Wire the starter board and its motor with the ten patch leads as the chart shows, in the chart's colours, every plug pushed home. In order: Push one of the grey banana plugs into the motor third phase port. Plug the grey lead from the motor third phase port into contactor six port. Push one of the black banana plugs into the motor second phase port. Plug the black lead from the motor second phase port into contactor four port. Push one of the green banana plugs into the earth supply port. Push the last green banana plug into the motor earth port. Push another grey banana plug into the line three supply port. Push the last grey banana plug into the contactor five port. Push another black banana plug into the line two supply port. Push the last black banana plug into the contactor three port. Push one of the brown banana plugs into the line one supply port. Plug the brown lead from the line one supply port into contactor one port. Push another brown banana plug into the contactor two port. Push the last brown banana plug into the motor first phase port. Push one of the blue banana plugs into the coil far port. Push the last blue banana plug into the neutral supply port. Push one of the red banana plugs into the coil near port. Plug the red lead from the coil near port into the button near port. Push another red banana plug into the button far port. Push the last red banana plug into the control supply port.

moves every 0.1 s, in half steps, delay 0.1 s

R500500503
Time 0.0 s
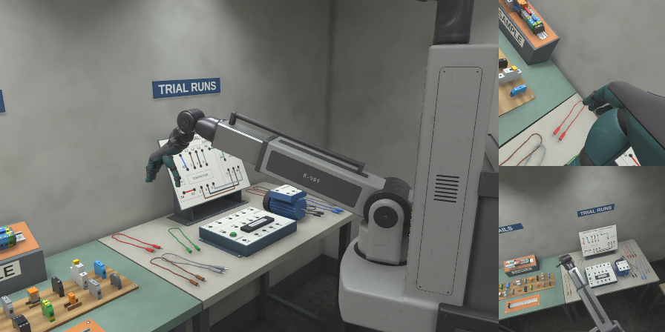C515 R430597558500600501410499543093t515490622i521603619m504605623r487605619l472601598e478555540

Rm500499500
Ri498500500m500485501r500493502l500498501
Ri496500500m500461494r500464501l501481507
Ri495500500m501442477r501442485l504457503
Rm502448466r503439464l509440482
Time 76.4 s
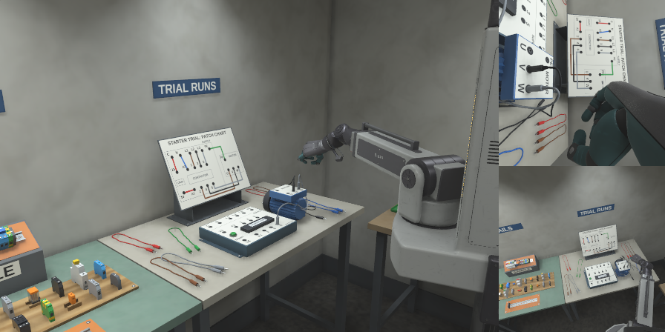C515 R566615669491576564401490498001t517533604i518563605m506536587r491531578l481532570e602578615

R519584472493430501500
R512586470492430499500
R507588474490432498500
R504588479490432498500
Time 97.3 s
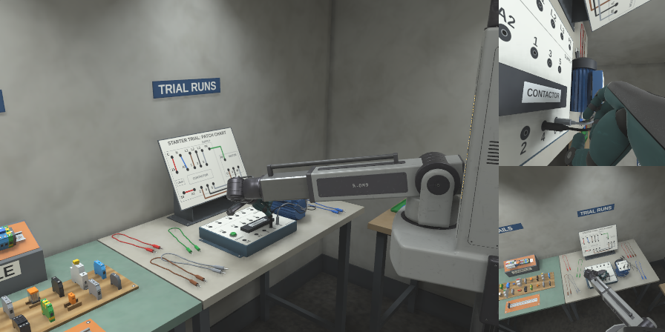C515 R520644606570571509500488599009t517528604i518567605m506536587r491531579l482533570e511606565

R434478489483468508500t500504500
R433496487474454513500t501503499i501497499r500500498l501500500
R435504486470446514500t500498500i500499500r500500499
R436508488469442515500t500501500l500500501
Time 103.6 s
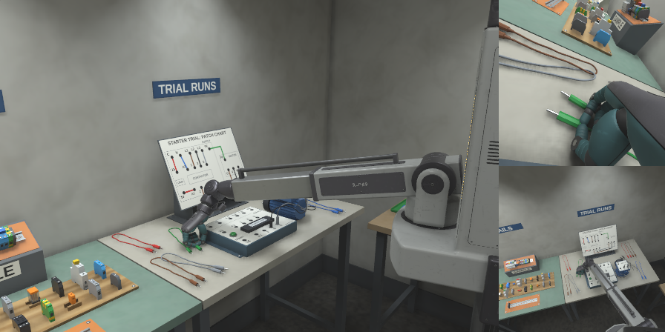C515 R448672588508599485413500451000t518540602i521553603m506535584r491531576l482532569e488619600

R498486501m500498496r500499496l501499496
R500476500t500504499i499495497m500499496r500499496l501499496
R500472500t500502500i499497498m500499496r500499496l501499496
R501472502i498497498m500499496r500499496l501500498
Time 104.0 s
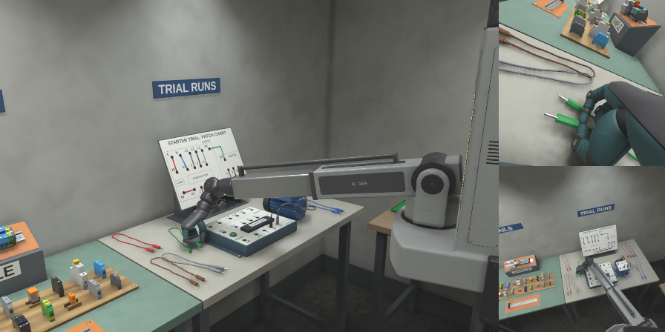C515 R448669588508599485413500451000t518541602i522551602m506533580r492530572l483530563e488617600

R501478502m500500497r500499496l500501499
Rr500500497
R498498501l500501501
Rm500501501
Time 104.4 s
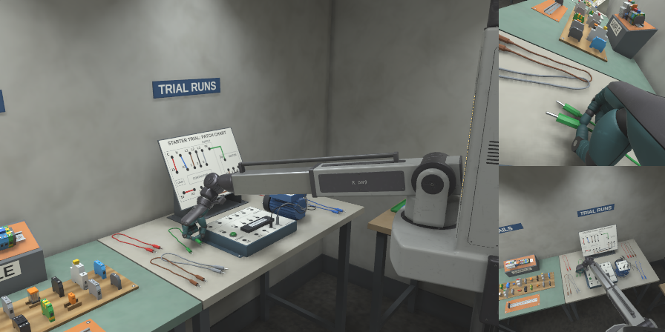C515 R448665588508599485413500451000t517540603i520552603m506533575r492529569l483531560e488613600

hold
R501484504l501500502
R503458513
R505436532507508499500r500500499
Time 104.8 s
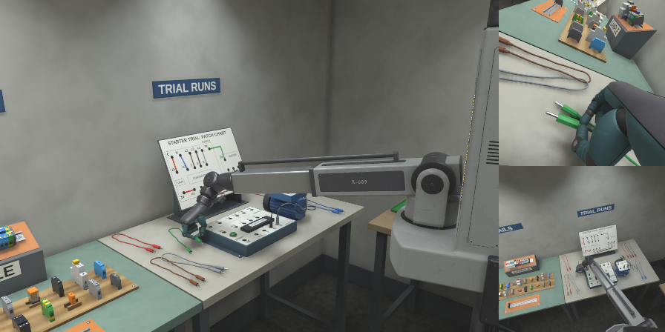C515 R448664588508599485413500451000t517540603i520552603m506533576r492529569l483531561e488612600

R508428555520520499500
R515426576532532498500
R516426590539540497500l500500501
R522430598543546496500t501504498i501495496m500500498r500500497l501500500
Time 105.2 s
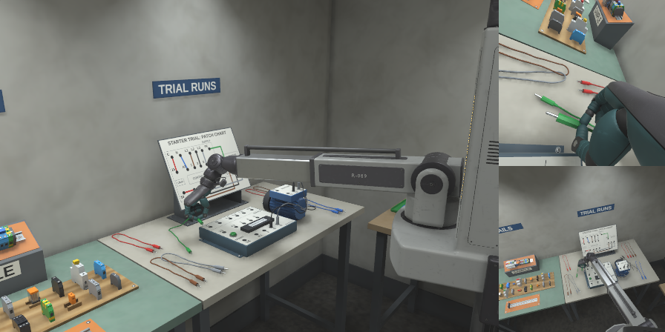C515 R451647602508600500406508468000t517540603i520552603m506533576r492529569l483531561e492597602

R530436601546548496500m500499497r500500496l501500498
R544448598547548498500t501505498i502494496m500499496l501500497
R560462596547548498500i502494495m500499496r500500496
R576476591547548495500t501506497i501493495r499500496l500500498
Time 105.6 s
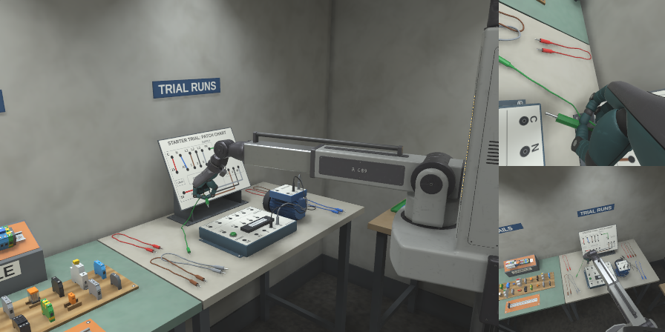C515 R459634624515595528401514506000t518541603i522552603m507532573r492529566l483531559e499584599

R586488585547548495500
R594500578549550497500m500500499
R601510570549550497500
R601518565547548495500
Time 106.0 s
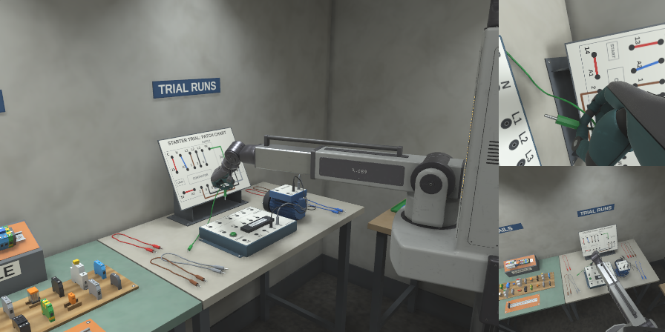C515 R476632640529583547409509540000t517541603i520552603m507532571r492529564l483531557e509586595

R602524562546546494500
R595530560540540496500
R583534551530532496500
R563540539519520498500
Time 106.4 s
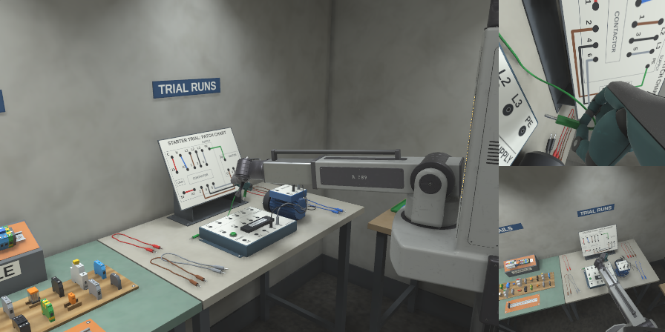C515 R500636655550564558429491570000t517541603i520552603m507532570r492529564l483531557e517600594

R539548523509510498500
R520540512503504497500t501504498i501495496
R507520505t501502499i501496497r500500499
Ri501497498m500501502r500501500l501500503
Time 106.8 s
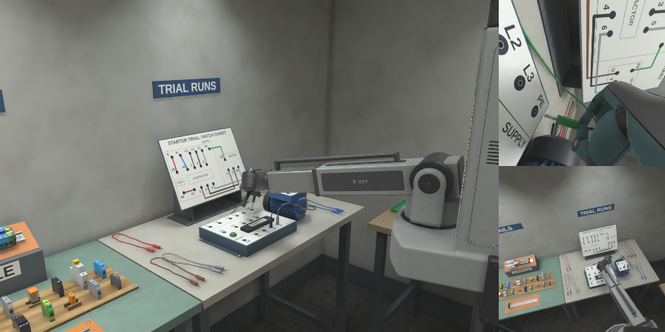C515 R507644660554560559434488574000t517541603i520552603m507532570r492529564l483531557e521610597

Rm500501504r500501502l501500504
Rt501502500m500501505
Rr500500502l501501503
Rl501501503
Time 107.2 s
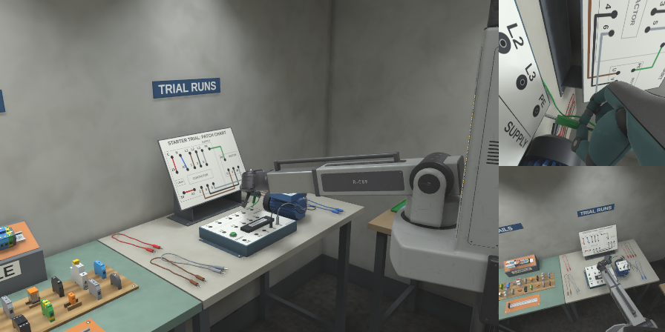C515 R507644660555560559434488574000t517540603i520552603m507533575r492530567l483531560e521611597

Rm500500501
R500504500503500503500
R499510498508502509500m500500501
R499512498509504511500
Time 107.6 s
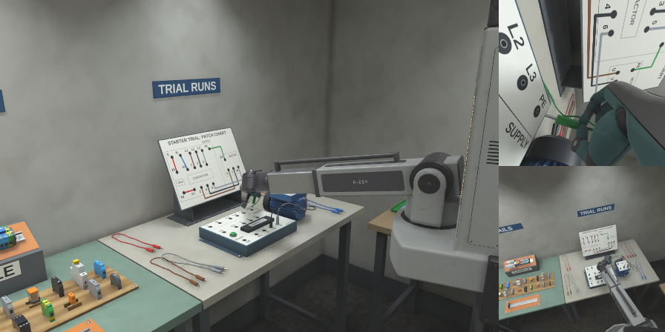C515 R507645659554560559434485574000t517540603i521552603m507533576r492530568l483531561e521611597

R500510500
R501510502
R500510500
R498508501
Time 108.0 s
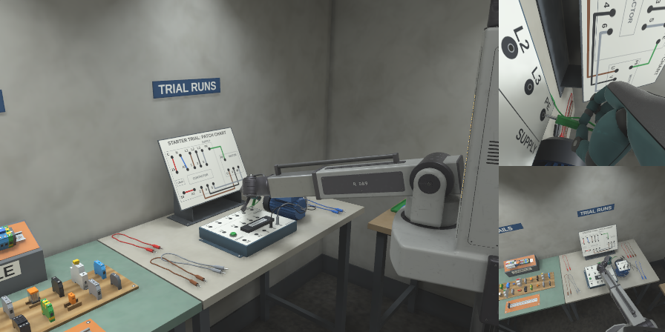C515 R507647659552560560436481574000t517540603i521552603m507533576r492530568l483531561e521615595

R498506501
R496504498497500503500
R494498492494500505500
R488498489492500506500
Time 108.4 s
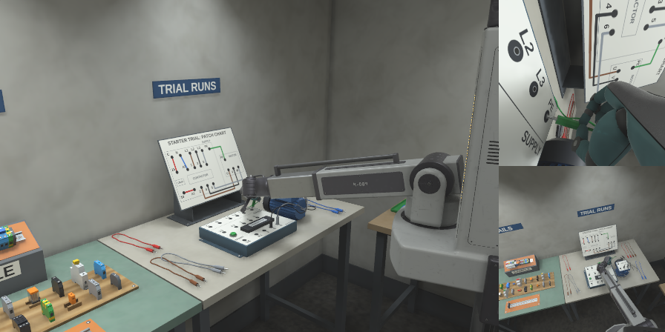C515 R507648659551562560436481575000t517540603i520552603m507533576r492530568l483531561e521615595

R488500489492500506500
R488504489492500506500i500496497
R488508489491500508500t501503499i500495496m500500499r499500498l501500500
R492510493492500506500t502504499m500500497r499500497l501500499
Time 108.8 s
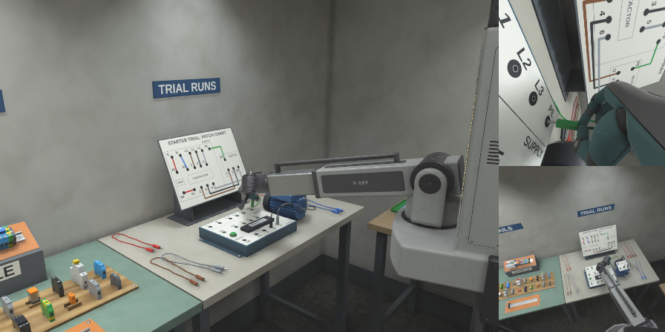C515 R505648656548567556437482576000t516541603i520553603m507533576r492530568l483531561e521612595

R498512501t502504499i501494496m500499496r500500496l501500498
R502512506t503505498i502493495m500499496r500500496l501500498
R503512507m500499497r500500496l501500498
hold
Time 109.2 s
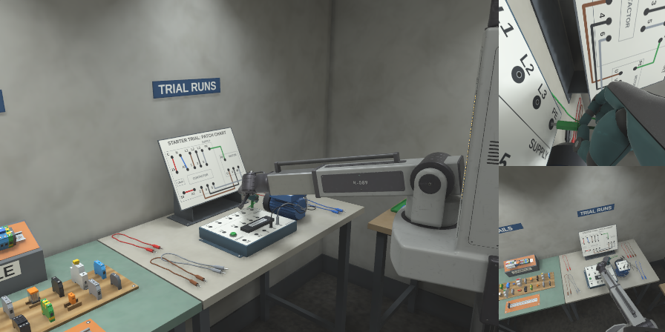C515 R504649655547570554437483576000t516541602i520553603m507532572r492529566l483531558e521612595

R497508500m500500498
R496508498
hold
hold
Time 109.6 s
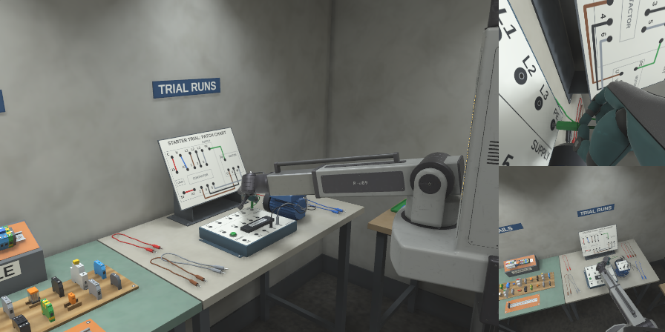C515 R504649655547570554437483576000t516541602i520552602m507532570r492529564l483531557e521612595

hold
hold
hold
hold
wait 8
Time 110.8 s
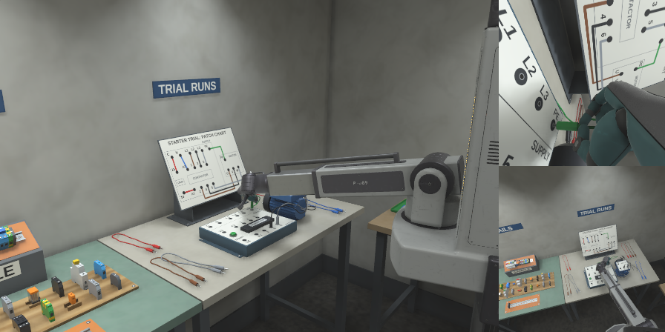C515 R504649655547570554437483576000t516541602i520552602m507532570r492529564l483531557e520612595

R504504505
R508502509
R509504511
R508506509
R503504503
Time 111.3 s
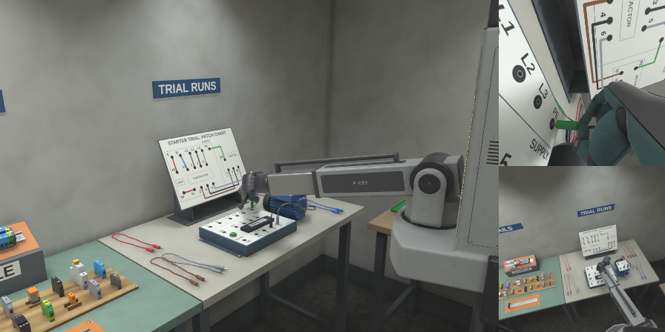C515 R504649656547570554437483576000t516541602i520552602m507532570r492529564l483531557e521612595

R497504497
hold
hold
hold
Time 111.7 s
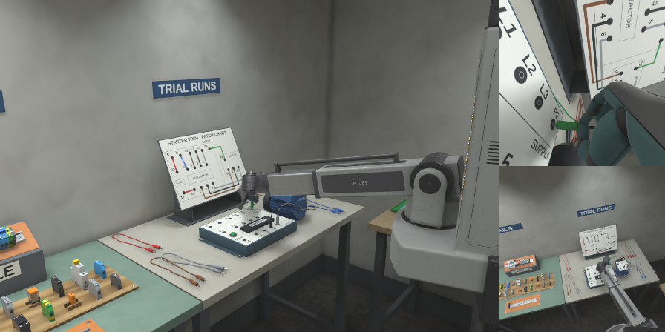C515 R504649655547570554437483576000t516541602i520552602m507532570r492529564l483531557e521612595

hold
hold
hold
hold
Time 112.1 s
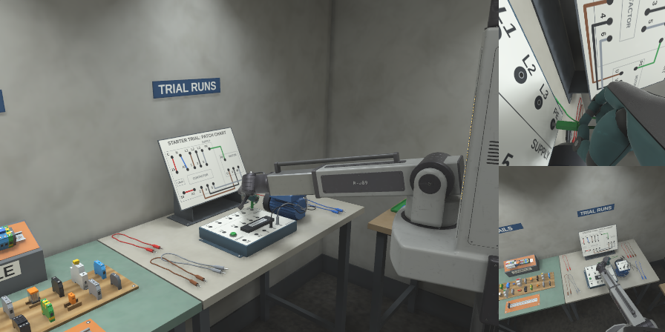C515 R504649655547570554437483576000t516541602i520552602m507532570r492529564l483531557e521612595

hold
hold
hold
hold
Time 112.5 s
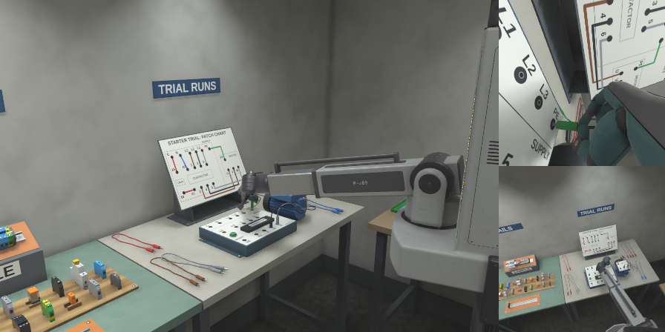C515 R504649655547570554437483576000t516541602i520552602m507532570r492529564l483531557e521612595

Rt502505498
hold
hold
hold
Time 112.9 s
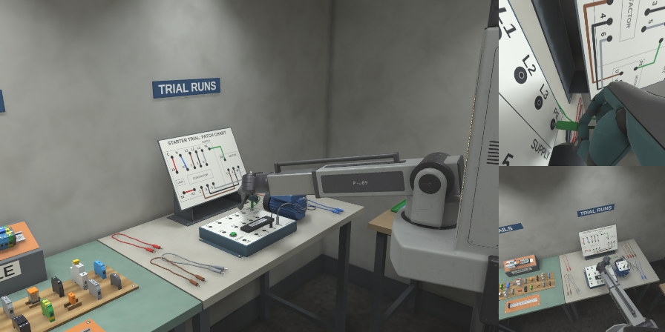C515 R504649655547570554437483576000t516541602i520552602m507532570r492529564l483531557e521612595

hold
hold
hold
hold
hold
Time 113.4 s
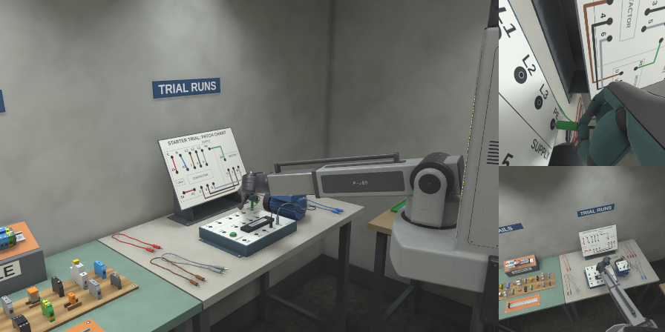C515 R504649655547570554437483576000t516541602i520552602m507532570r492529564l483531557e521612595

hold
hold
hold
hold
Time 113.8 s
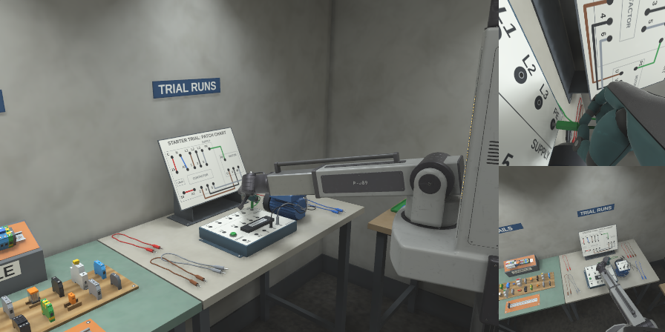C515 R504649655547570554437483576000t516541602i520552602m507532570r492529564l483531557e521612595

hold
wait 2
R501508502t503507497i502492495m500500501
R501512502t503512493i503488491m500500502l501500501
R500516503t504515491i504486489m500500501
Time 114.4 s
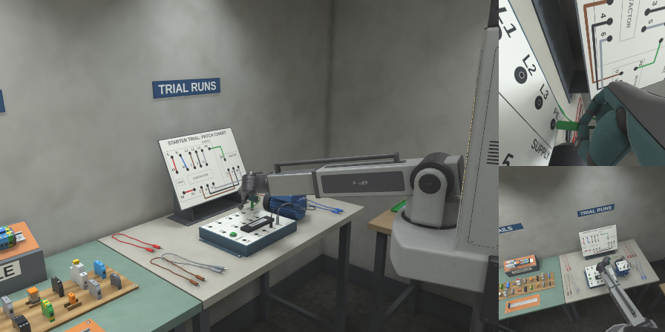C515 R504649655547570554437482576000t516542602i520552602m507532570r492529564l483531557e521612595

R500520503
R501520502m500500499
R501522502l501500500
R500526503
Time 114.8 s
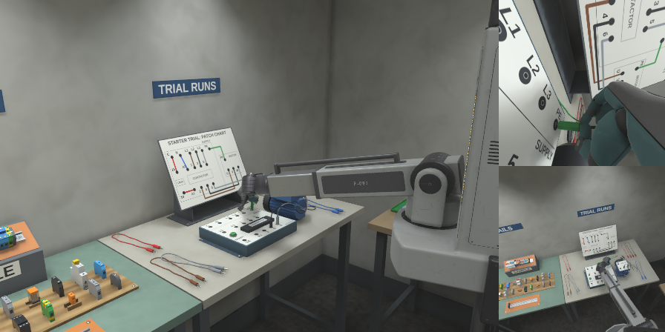C515 R504650655546570554438482576000t514543600i520552602m507532571r492529564l483531557e521613595

R501528504t506512493
hold
hold
hold
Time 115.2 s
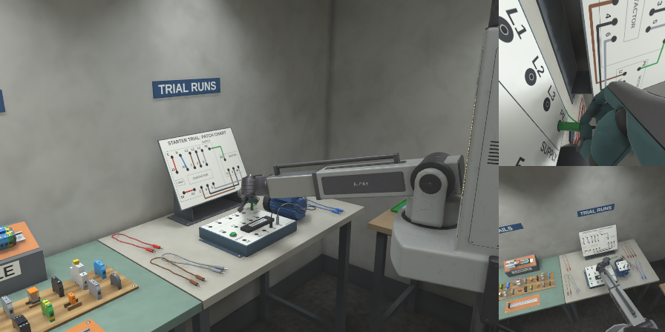C515 R503652655546570554438482576000t513544600i520552602m507532570r492529564l483531557e520615595

R501506502i503486489
R500494500t505506498i502492494m500500503r499500502l500500502
R500492500t504496502i500504500m500502507r499499506l500501508
R500494500t503489501i498514503m500502512r499501510l500501512
Rt501486502i498516503m499503512r500501506l500501510
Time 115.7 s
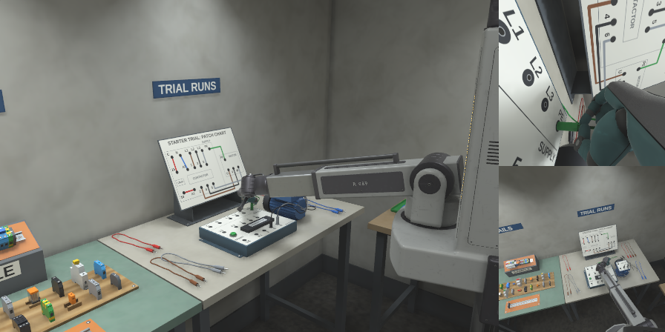C515 R503651655547570554438483576000t516542602i520552602m507533573r492529567l482531559e520614594

R500498503t501487503i498513503r500501503l500501506
R498498501t500493502i499504501m500501504r500501503
R497496500t500498500m500502503l500501502
R495488497t500501500m500502503r500501503l501501502
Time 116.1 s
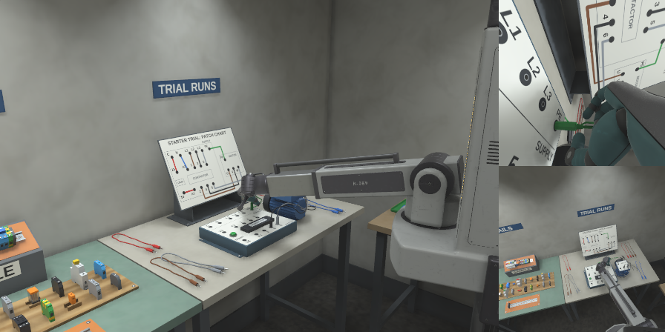C515 R503650655547570554437483576009t518527604i518568605m506535585r492530575l482531568e520613594

R494480492m500501502
R491472489t500501500
R487466487t500501500i500498500l500500501
R479458481494500505500t500505499i501495499
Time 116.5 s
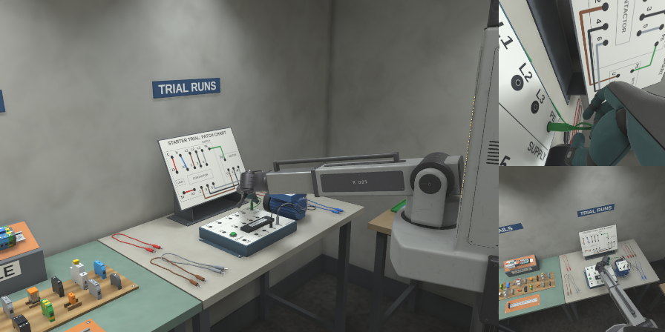C515 R502646653547570554438483576009t518528604i518567605m506536587r492531578l482532570e519609593

R473456473487502513500t500502500i500499500
R468470464475502523500t501504498i501496498m500499498r500499498l501500499
R462486459464502532500t500499500i500499500m500500499r499500500l501500500
R460500457459504538500t500502500i500498500
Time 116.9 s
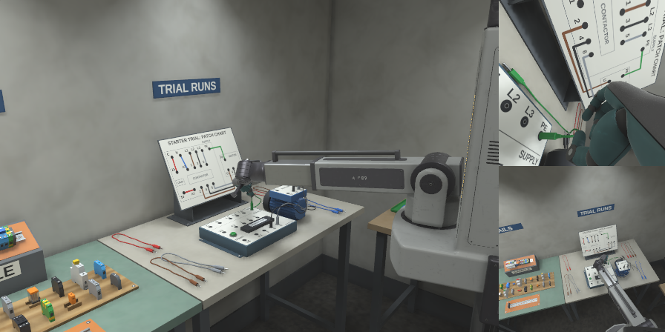C515 R497638647540579546440485578004t518532604i518564605m506536587r492531578l482532570e517599590

R460510457459504538500t500504499i501494498m500500499r500500498l500500499
R457510453465504530500t500500501i500499500m500500501r500500499l500501501
R457506453475502523500t500500501i500501500r501500500
R470502470486502511500r500500501
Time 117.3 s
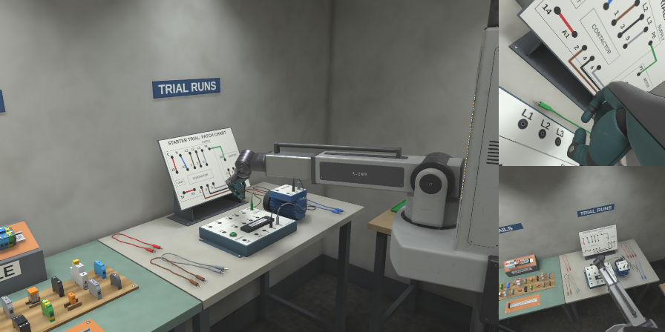C515 R488639638520595524444492583000t518534603i519560604m507536586r491531577l482532570e517592591

R490502490495500504500
hold
hold
B501500500
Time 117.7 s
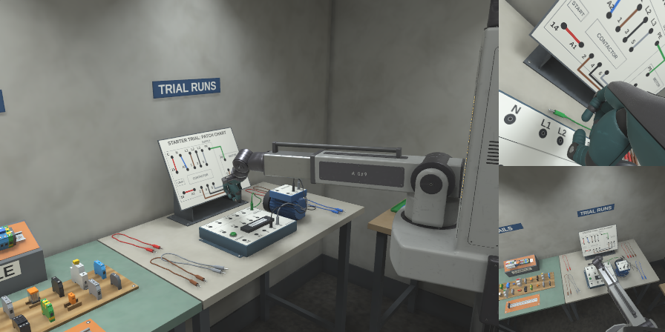C515 R483640632513598515445494583001t518533604i519562604m507536587r491531578l482533571e516592590

B508498500
B519495500
B525494500
B520495500
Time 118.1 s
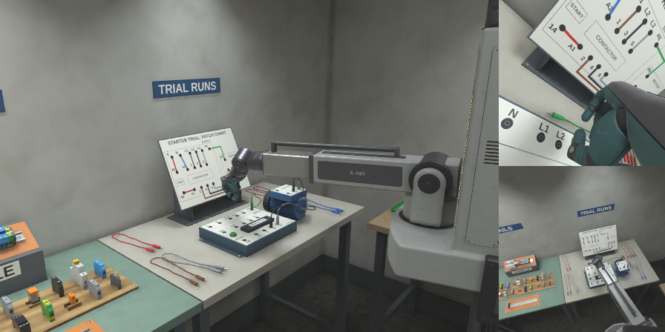C515 R481640634513598515445494583001t518533604i519562604m507536587r491531578l482533571e513592593

hold
hold
hold
hold
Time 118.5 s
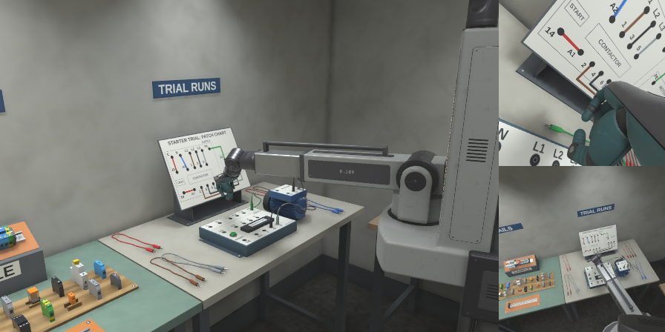C515 R476640638513598515445495583001t518533604i519562604m507536587r491531578l482533571e509591596

hold
hold
hold
hold
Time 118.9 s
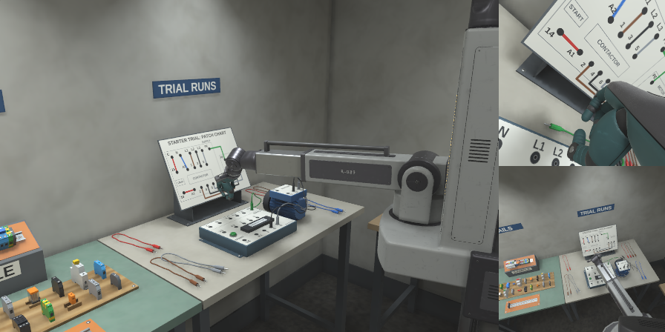C515 R476640638513598515445495583001t518533604i519562604m507536587r491531578l482533571e509592596

R487500487491502508500
R474502475483502517500
R468508470479502519500
R470512473481502515500
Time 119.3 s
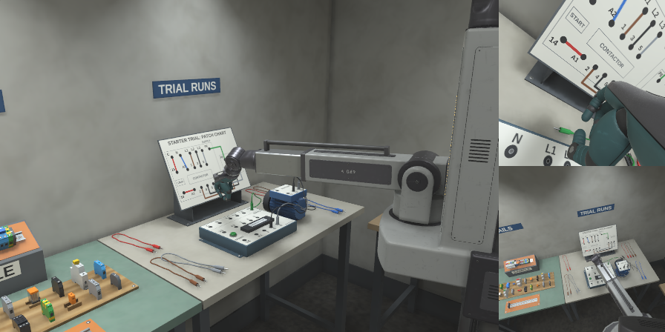C515 R473641634506600507446497584001t518533604i519562604m507536587r491531578l482533571e509591596

R482510484488500510500
hold
hold
hold
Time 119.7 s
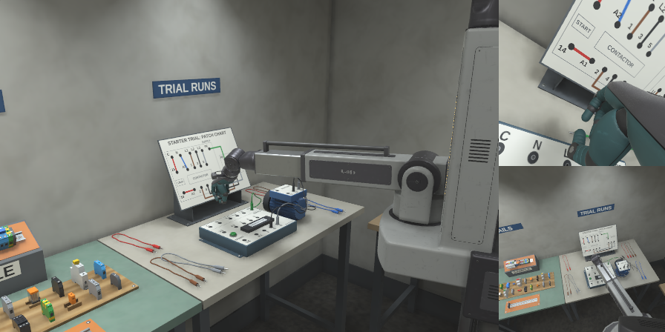C515 R469642630500600500447500585001t518533604i519562604m507536587r491531578l482533571e509592596

R506482513498498501500
R514468530496492501500
R527490555487476503500
R539526579478460505500
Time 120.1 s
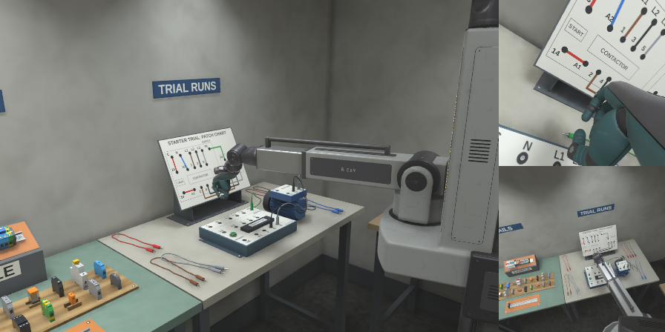C515 R471638634500600497443502582001t518533604i519562604m507536587r491531578l482533571e510589599

R546548592472450507500
R544558590472448510500
R539562579475452510500
R531564560478460508500
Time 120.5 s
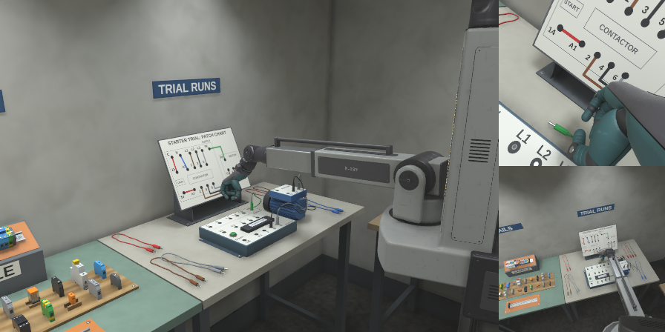C515 R480649652499597478417512555001t518533604i519562604m507536587r491531578l482533571e522595629

R519560536487476503500
R509552514496490501500
R503532503
R500512500500500500500
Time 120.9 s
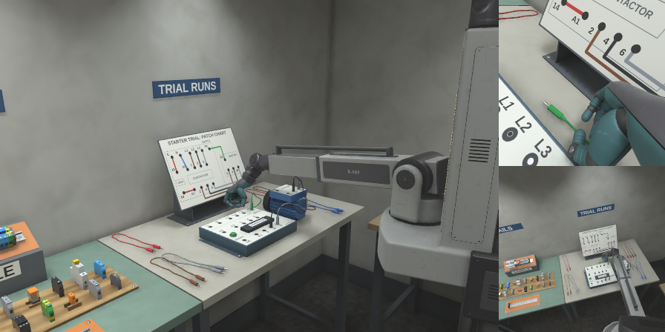C515 R484661658501595470409514540001t518533604i519562604m507536587r491531578l482533571e526607646

hold
hold
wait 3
R497498500
hold
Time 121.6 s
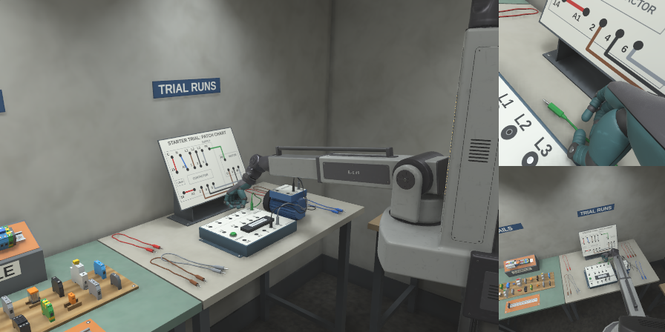C515 R484661658501595470409514540001t518533604i519562604m507536587r491531578l482533571e526608646

R500500500
hold
R497502500
R491508495
R484514490
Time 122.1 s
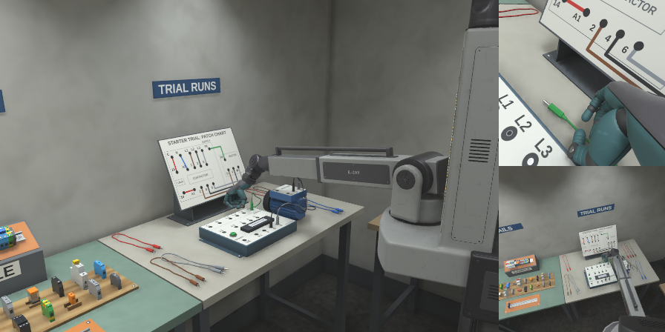C515 R484661658501595470409514540001t518533604i519562604m507536587r491531578l482533571e526608646

R480516488
R479522486
R479524486502502499500
R483520488
